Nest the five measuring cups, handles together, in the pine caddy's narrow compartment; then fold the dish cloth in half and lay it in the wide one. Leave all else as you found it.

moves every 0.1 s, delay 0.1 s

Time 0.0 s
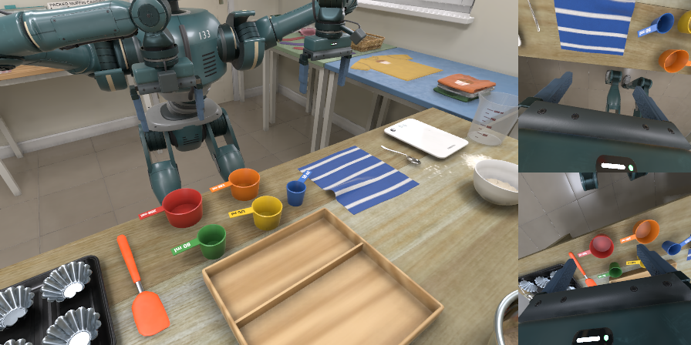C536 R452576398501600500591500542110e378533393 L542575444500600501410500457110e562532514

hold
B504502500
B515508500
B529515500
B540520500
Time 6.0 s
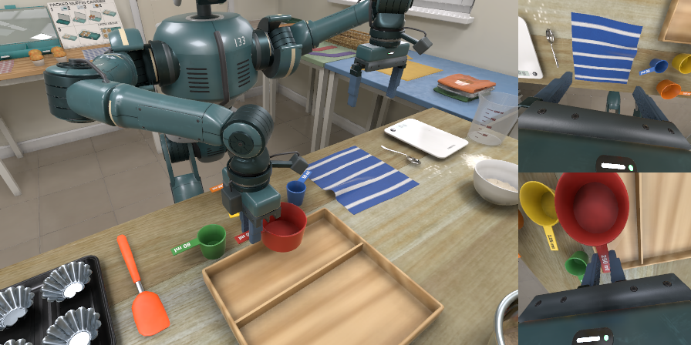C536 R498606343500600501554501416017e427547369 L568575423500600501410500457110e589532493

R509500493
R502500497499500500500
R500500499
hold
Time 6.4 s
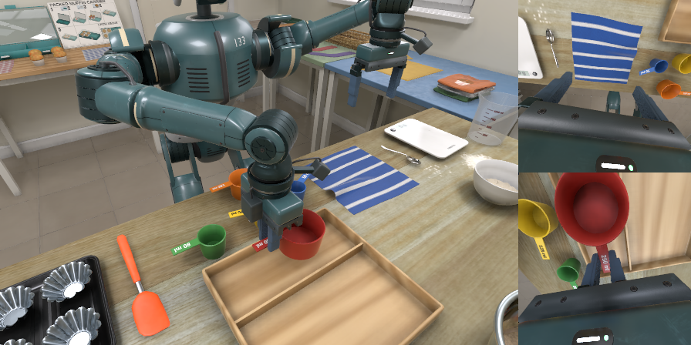C536 R504606340500600500554500416017e435549370 L568575423500600501410500457110e589532493

R500501501
R501507503500499500500
R502514504500498500500
R501521503
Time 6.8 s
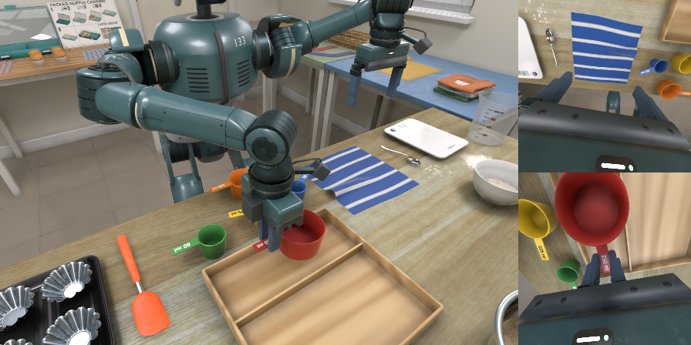C536 R504608340500600500555500416017e435550370 L568575423500600501410500457110e589532493

R500526502
R500524500
R500518500
R500510500
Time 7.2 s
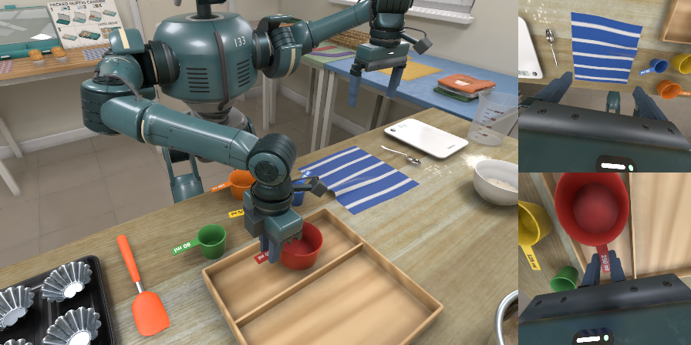C536 R504619341500600500555500417017e435555370 L568575423500600501410500457110e589532493

hold
hold
R500500500500500500512
hold
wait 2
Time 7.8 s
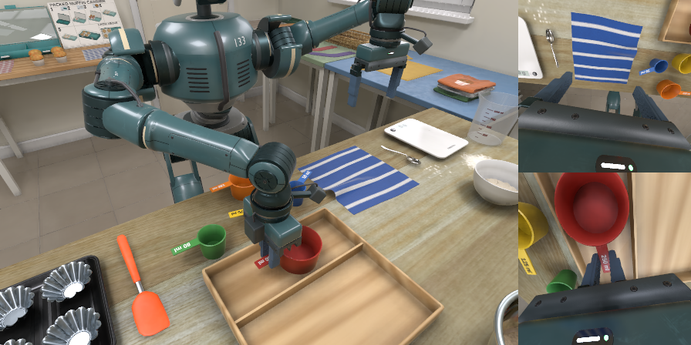C536 R504620341500600500555500417017e435556370 L568575423500600501410500457110e589532493

hold
hold
hold
hold
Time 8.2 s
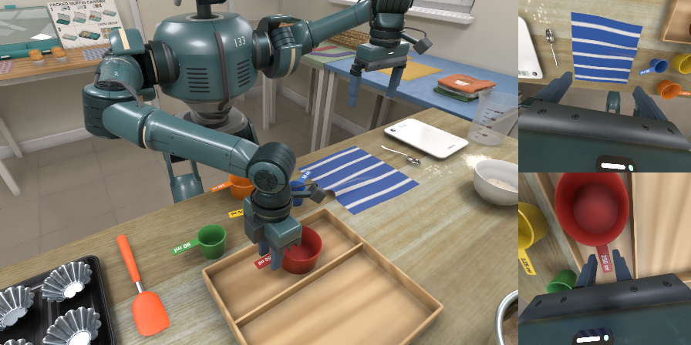C536 R504620341500600500555500417029e435555370 L568575423500600501410500457110e589532493

R500498500
R500492500
R499484501
R495474510
R489470521500500500509
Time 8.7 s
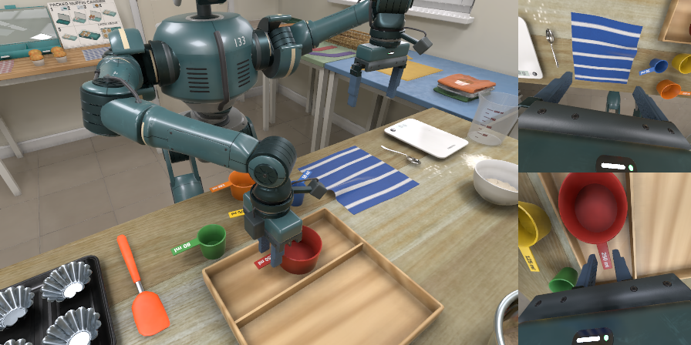C536 R504615342500600500555500417029e433552369 L568575423500600501410500457110e589532493

R482481536500501500500e471481496
R476497549e465487496
R472504554501501500500e465490498
R472504555501501500500
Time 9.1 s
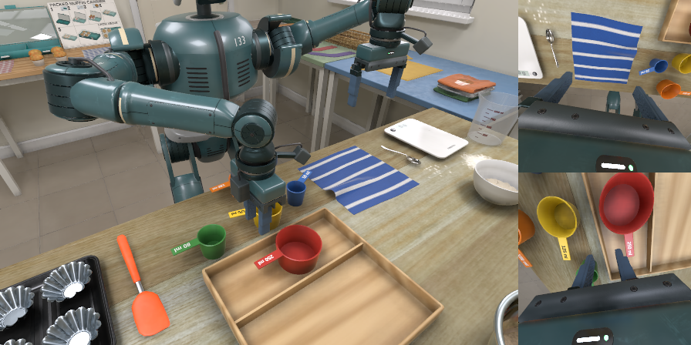C536 R495609359500600499555499416038e418545368 L568575423500600501410500457110e589532493

R472503555
R473503554501501500500
R473504554
R474505551501501501500
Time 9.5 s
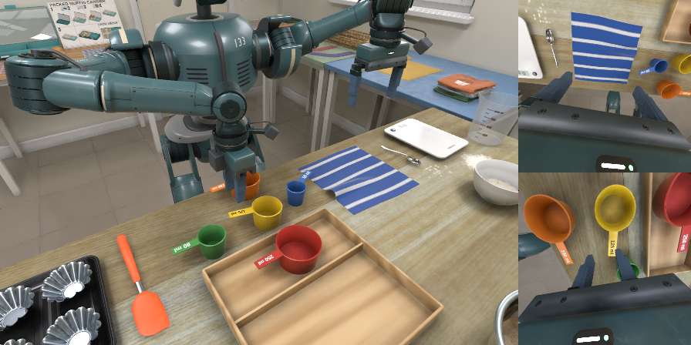C536 R483610383501600499553499415038e408543368 L568575423500600501410500457110e589532493

R481513539
R488520524501501500500e501505499
R494522511
R498519504
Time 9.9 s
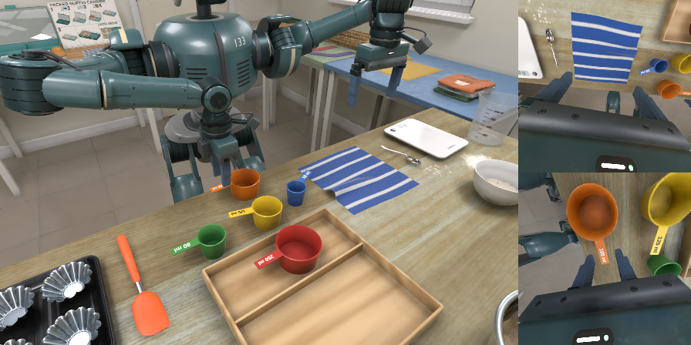C536 R475616397500600499552499415038e407545368 L568575423500600501410500457110e589532493

R500513501
R501506500
hold
hold
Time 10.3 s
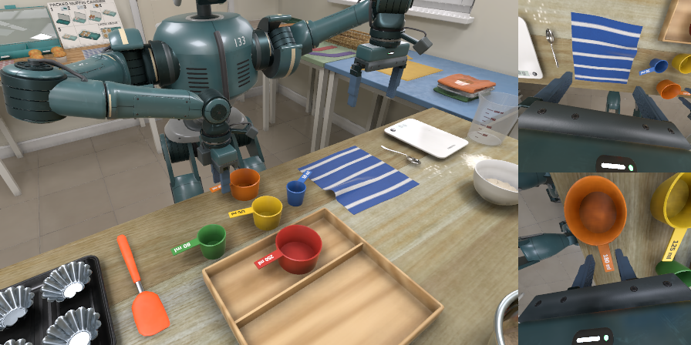C536 R475621397500600500552500415038e408547367 L568575423500600501410500457110e589532493

hold
R500500498
R500499497500500500462
hold
hold
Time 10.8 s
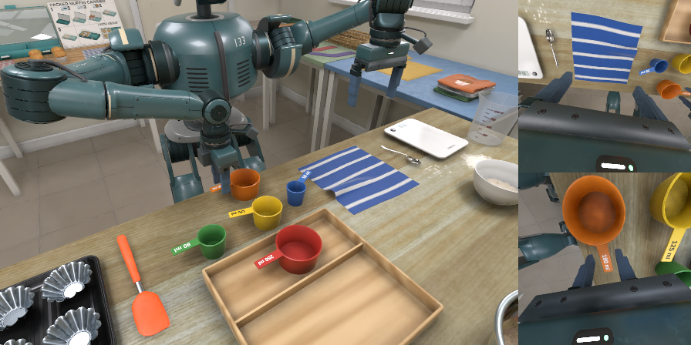C536 R475621397500600500552500415028e408547367 L568575423500600501410500457110e589532493

hold
hold
hold
R500499500
R500492500
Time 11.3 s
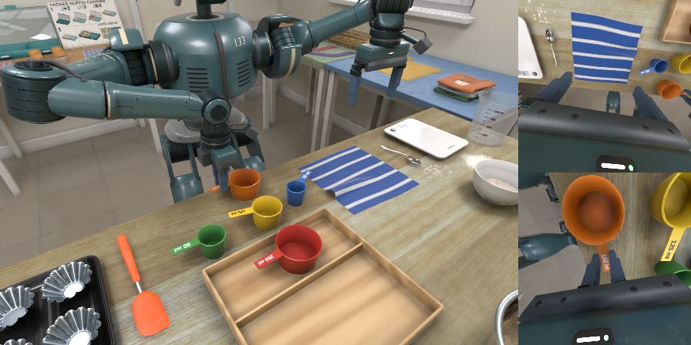C536 R475621397500600500552500415017e408547367 L568575423500600501410500457110e589532493

R501482498
R505469490
R511462480
R519472465500499500500
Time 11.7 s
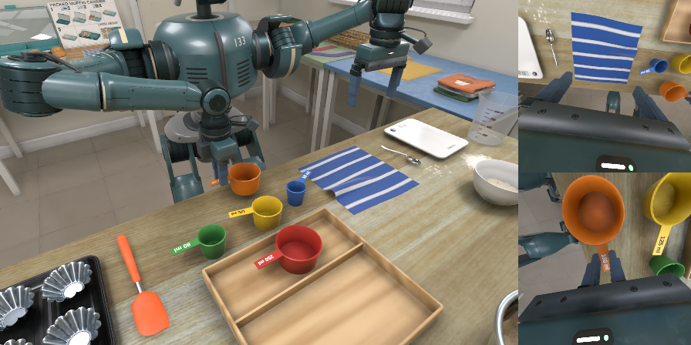C536 R477611393500600500552500415017e406541369 L568575423500600501410500457110e589532493

R526488452e514498500
R529496445499499500500e521501499
R530497444499499500500
R529498445499499500500
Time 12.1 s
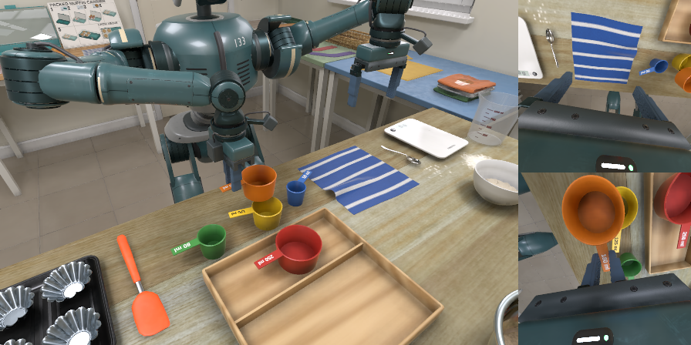C536 R488605373500600500554500416017e415542368 L568575423500600501410500457110e589532493

R529499445
R528499447499499499500
R526498451
R519499464498499500500
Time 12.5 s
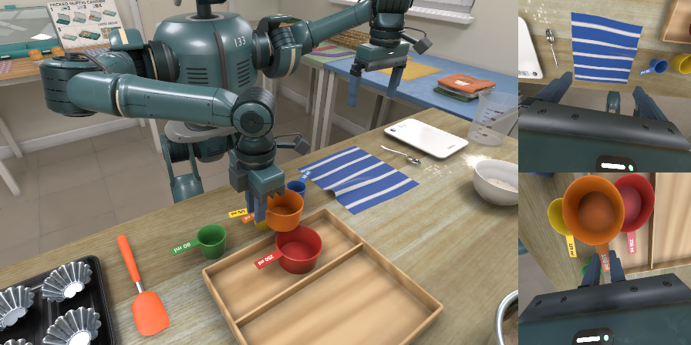C536 R501604350500600501555501416017e430546369 L568575423500600501410500457110e589532493

R512500477
R506500489
hold
R500500500
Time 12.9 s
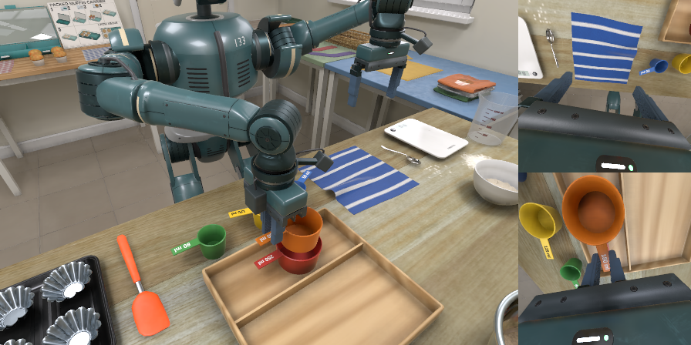C536 R505604341500600500555500417017e436547371 L568575423500600501410500457110e589532493

hold
R500501500
R500508500500499500500
R500516501
R500523501
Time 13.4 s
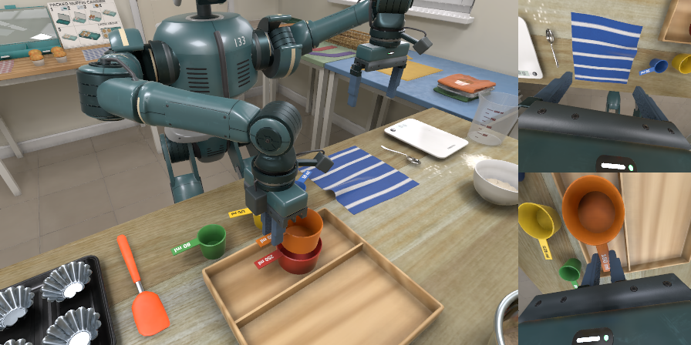C536 R505606341500600499556500417017e436549370 L568575423500600501410500457110e589532493

R500526501
R500523500
R500518500
R500510500
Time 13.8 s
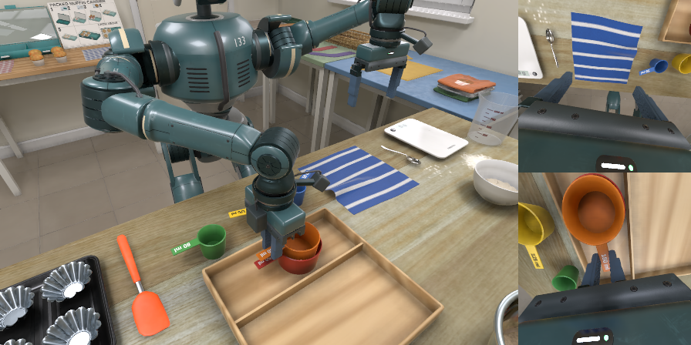C536 R505615341500600500556500417017e436553370 L568575423500600501410500457110e589532493

hold
hold
hold
R500500500500500500512
hold
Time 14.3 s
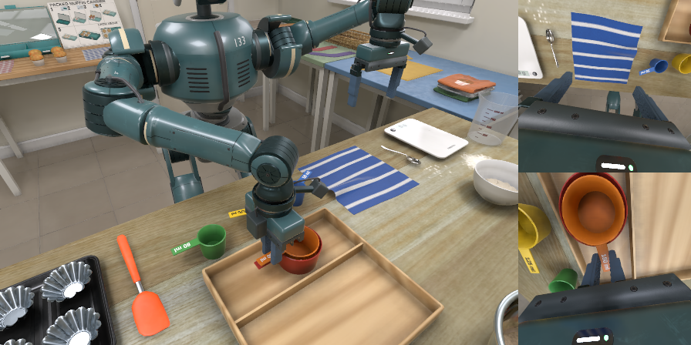C536 R505618341500600499556500417017e436554370 L568575423500600501410500457110e589532493

hold
hold
R500496500
R500488500
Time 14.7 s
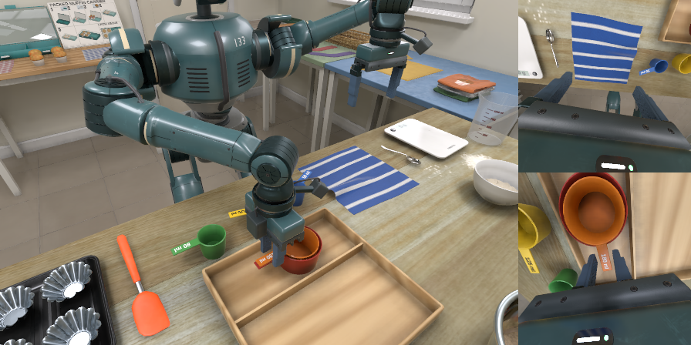C536 R505618341500600499556500417029e436554370 L568575423500600501410500457110e589532493

R497481507500501500500
R491477519501504500500e483481498
R484482532501508500509
R479495543500511500500
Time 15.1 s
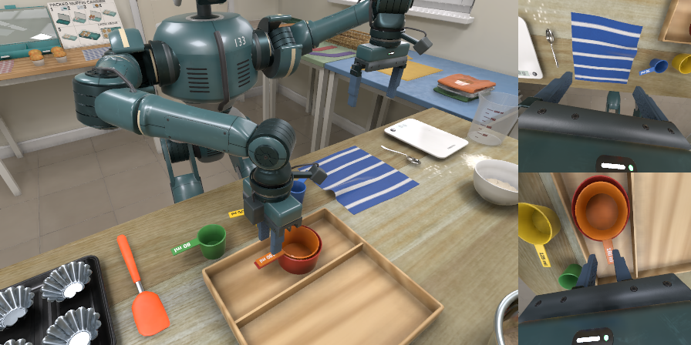C536 R503609347500600500552500415030e429547369 L568575423500600501410500457110e589532493

R476503550501512500500
R475505552501513500500
R479510543501511500500
R486519528501507500500
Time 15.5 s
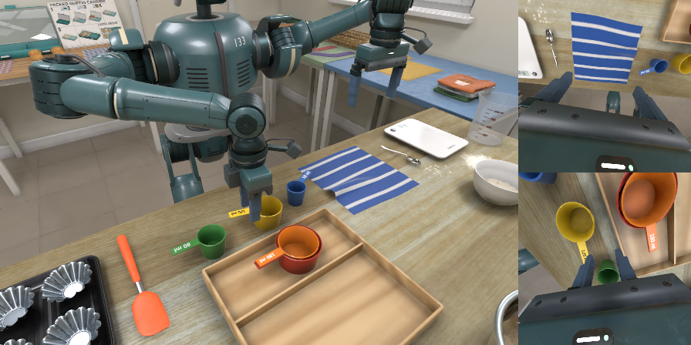C536 R492610368500600499536499407038e416545368 L568575423500600501410500457110e589532493

R493523515
R497521506
R500515502
R500508500
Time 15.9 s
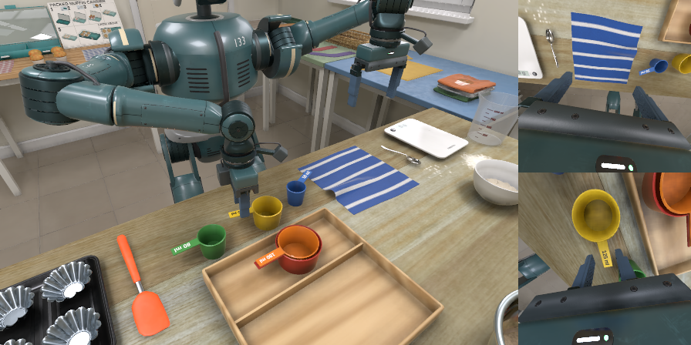C536 R489618374500600500532500405038e415548367 L568575423500600501410500457110e589532493

R500504499500501500500
hold
R500500500
hold
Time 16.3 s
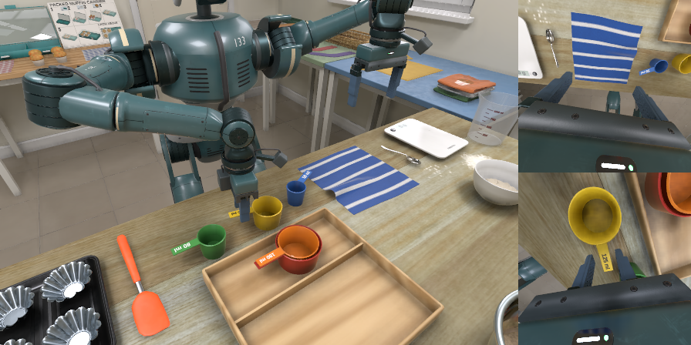C536 R489621374500600500531500405038e416549367 L568575423500600501410500457110e589532493

hold
R500500500500500500462
hold
hold
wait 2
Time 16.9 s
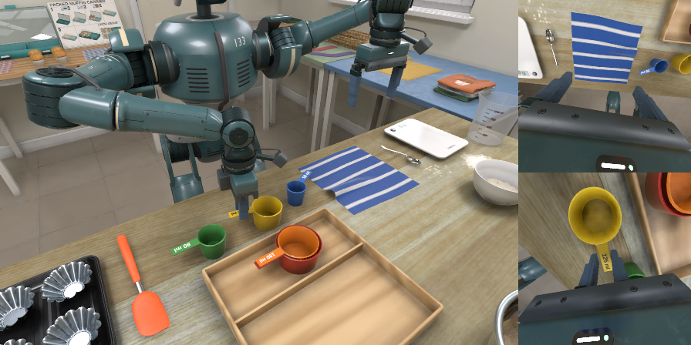C536 R489621374500600500531500405018e416549367 L568575423500600501410500457110e589532493

hold
R500495500
R500486500e500489502
R502472496500499500500
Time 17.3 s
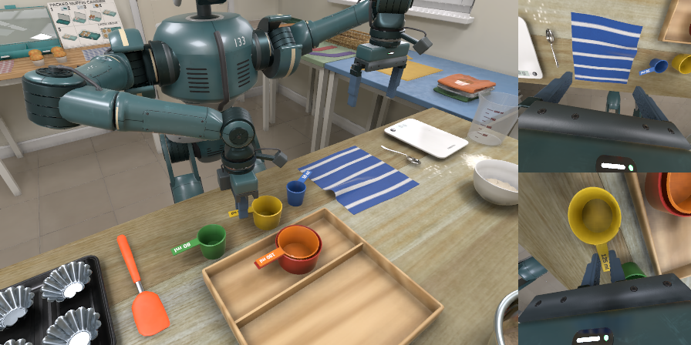C536 R489619374500600500531500405017e415547367 L568575423500600501410500457110e589532493

R506458489500497500500
R514461475500494500500
R523477457500490500500
R528491447500488500500
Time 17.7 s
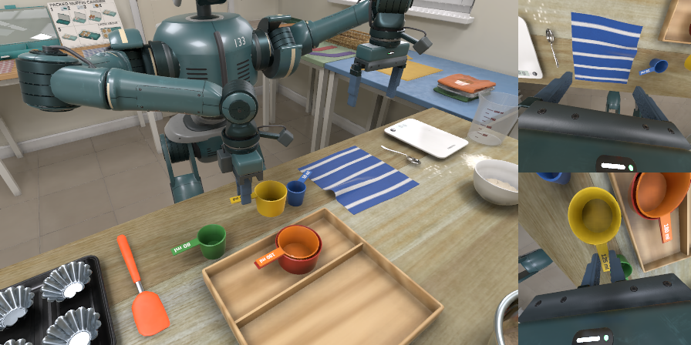C536 R494604366500600500538500407017e420542369 L568575423500600500410500457110e589532493

R528497446499488500500
R523499455499489500500
R516500468499492500500
R509501482499496499500
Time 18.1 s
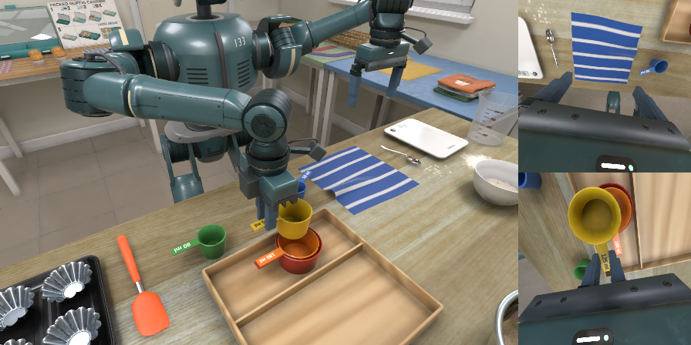C536 R505602345500600501553501415017e435547371 L568575423500600501410500457110e589532493

R504501493499498499500
hold
hold
R500508500
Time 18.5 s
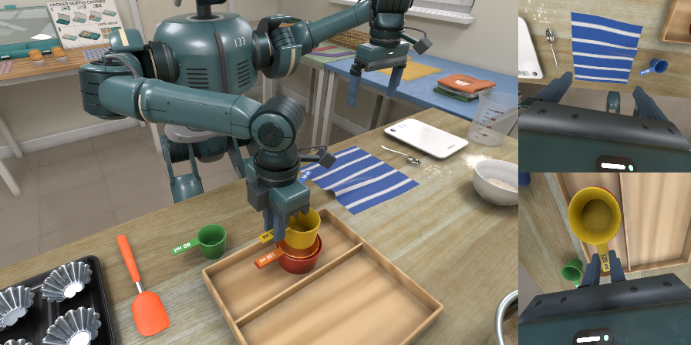C536 R506602342500600500555500417017e436547371 L568575423500600501410500457110e589532493

R500517500
R499524500
R499526500
R500523501500499500500
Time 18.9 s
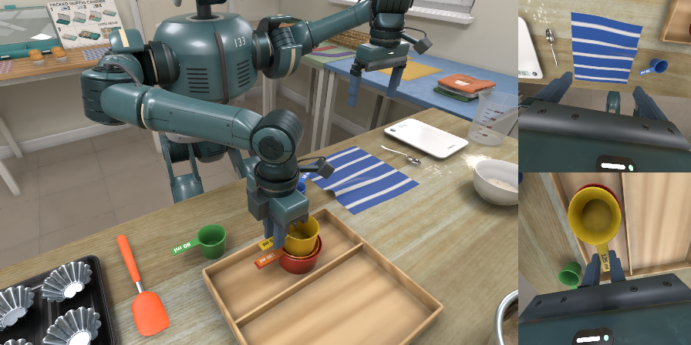C536 R506610342500600500555500416017e436552370 L568575423500600501410500457110e589532493

R501518500
R500510500
hold
hold
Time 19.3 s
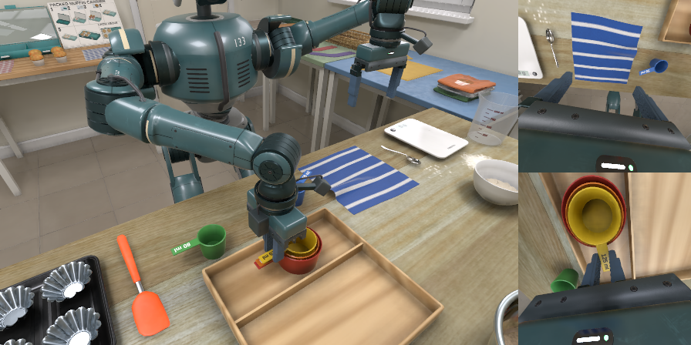C536 R506617342500600500556500417017e436554370 L568575423500600501410500457110e589532493

hold
R500500500500500500512
hold
hold
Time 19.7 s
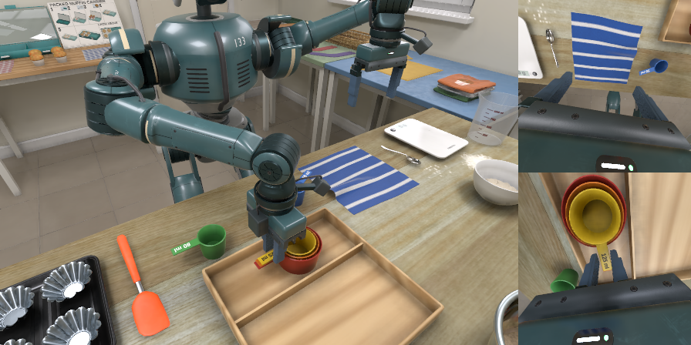C536 R506617342500600500556500417029e436554370 L568575423500600501410500457110e589532493

hold
R500495500
R500487500
R490482502500501500509
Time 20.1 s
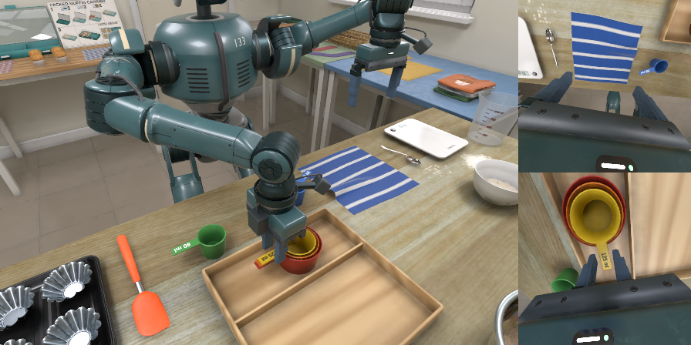C536 R506614342500600500556500417029e436553370 L568575423500600501410500457110e589532493

R471481506e466481494
R453487509500501500500e448484492
R442497511e439492494
R438504512501501500500
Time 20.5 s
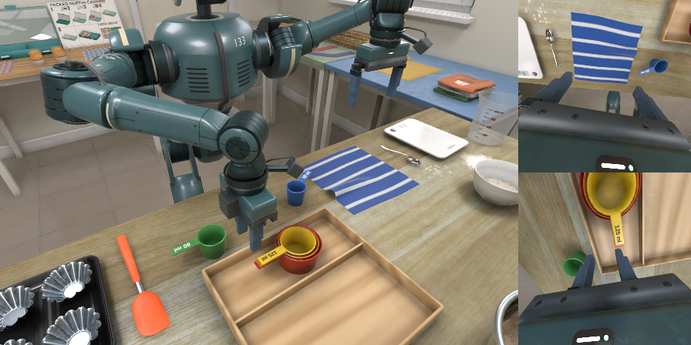C536 R488609345500600499554499416038e415547367 L568575423500600501410500457110e589532493

R438505512501502500500
R446509511
R460518508
R477522505
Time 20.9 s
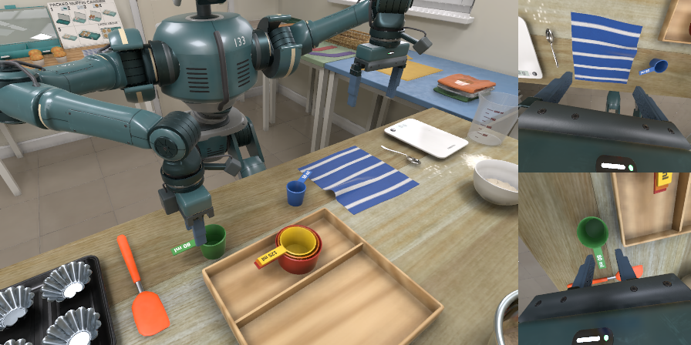C536 R465613349501600499553499415038e392549370 L568575423500600501410500457110e589532493

R490522502
R497517500
R500510500
hold
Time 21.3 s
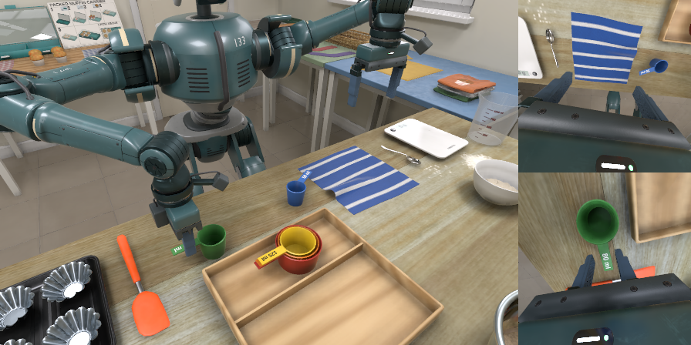C536 R462620349500600500553500415038e390552370 L568575423500600501410500457110e589532493

hold
hold
R500501499500501500500
R500501498500502500462
hold
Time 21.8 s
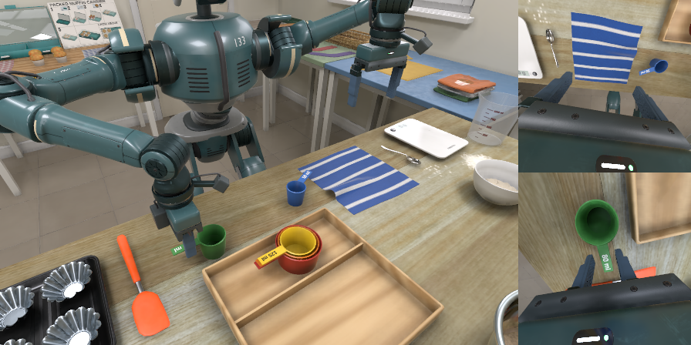C536 R462621349500600500552500414038e391552370 L568575423500600501410500457110e589532493

hold
hold
hold
hold
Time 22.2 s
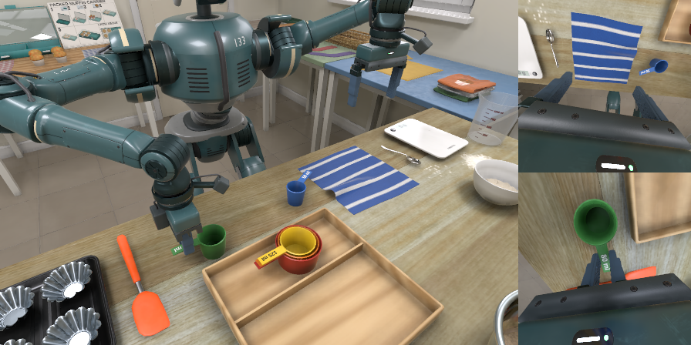C536 R462621349500600500551500414017e391552370 L568575423500600501410500457110e589532493

R500499500
R500493500
R502483499
R508470498e508484500
R518462497
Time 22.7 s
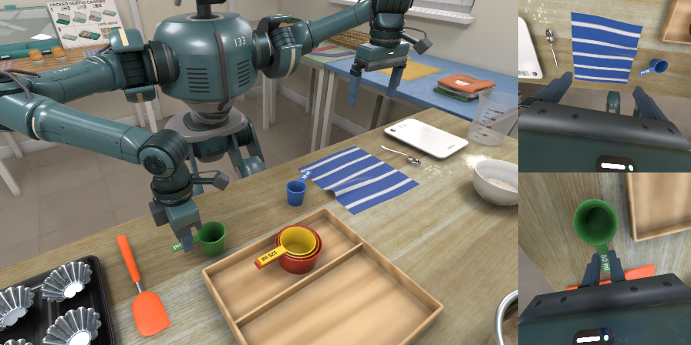C536 R463616349500600500551500414017e392548370 L568575423500600501410500457110e589532493

R534469494500499501500
R549482491
R557491490500499500500
R558494490499498499500
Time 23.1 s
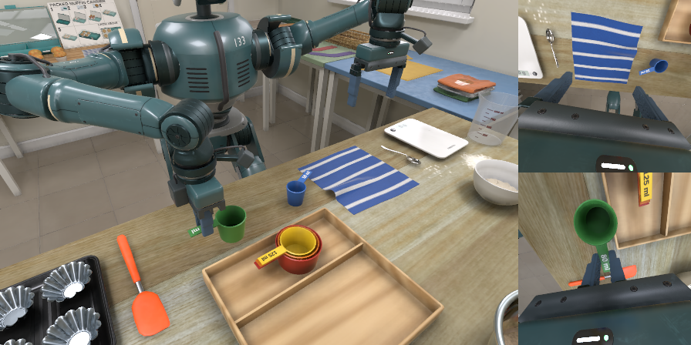C536 R480604346499600501552501415017e411545368 L568575423500600501410500457110e589532493

R555495490
R550495491499499500500
R537496493
R523498495
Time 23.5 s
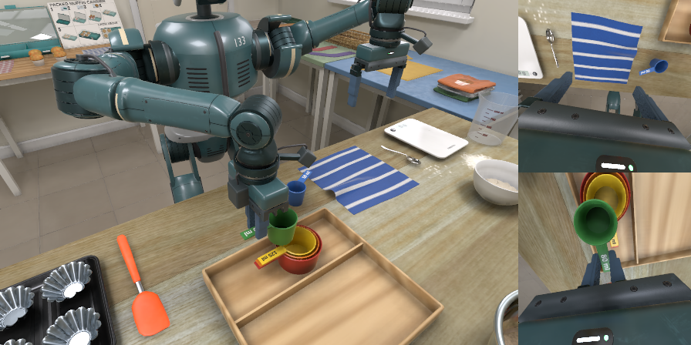C536 R501602343499600501554501416017e431546370 L568575423500600501410500457110e589532493

R510500497
hold
hold
hold
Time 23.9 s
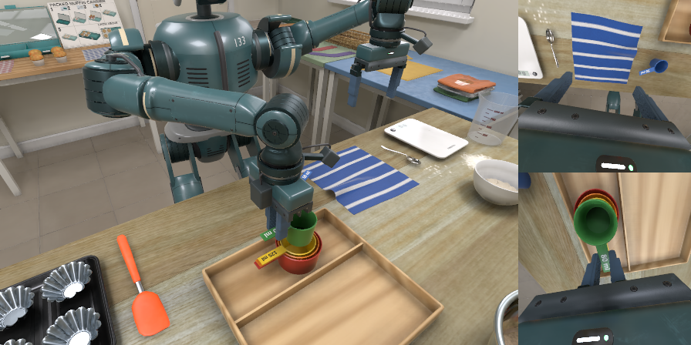C536 R507602342500600500554500416017e438547372 L568575423500600501410500457110e589532493

hold
R500507500500499500500
R500516501500498500500
R500523501
R500526501
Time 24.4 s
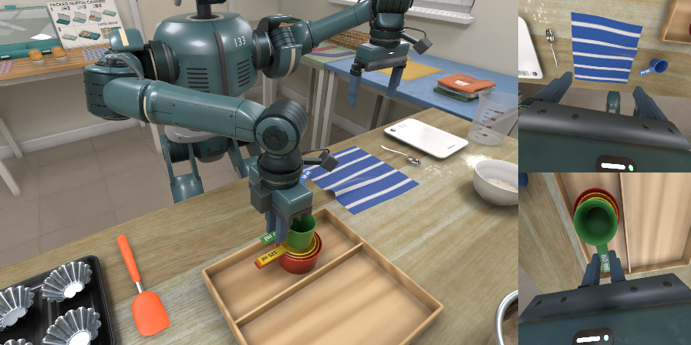C536 R507607342499600500556500417017e438549371 L568575423500600501410500457110e589532493

R500524501
R500518500
R500509500
R500502500
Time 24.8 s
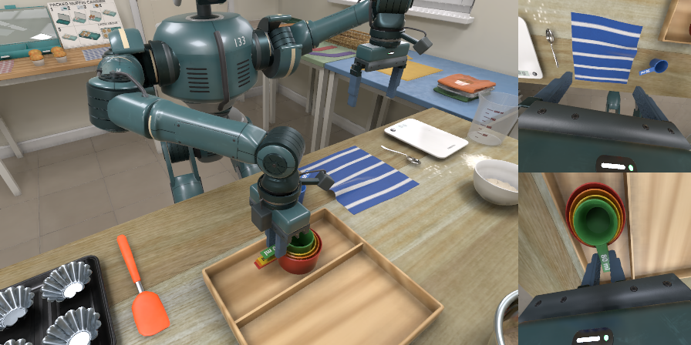C536 R507616342499600500556500417017e438553370 L568575423500600501410500457110e589532493

R500500500
hold
R500500500500499500512
hold
hold
